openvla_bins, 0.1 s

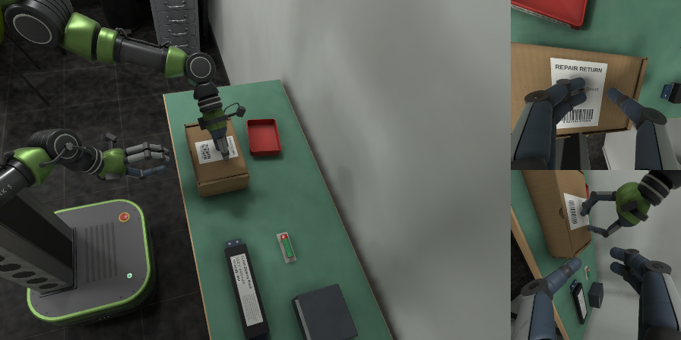R -234 -18 819, 89 -5 46, 36 -54 -76, 40, tips 0 -29 146, 12 28 147, -12 28 146. L -91 -57 934, 12 63 77, 30 72 -63, 29, tips 0 24 146, 12 -23 147, -12 -20 146. Base. Camera 876, 10 -51 -86

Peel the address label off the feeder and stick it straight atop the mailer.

128 128 128 128 128 128 80 128 128 128 128 128 128 128 128 128 133 127 130 128 128 128 71 128 128 128 128 128 128 128 127 128 128 128 128
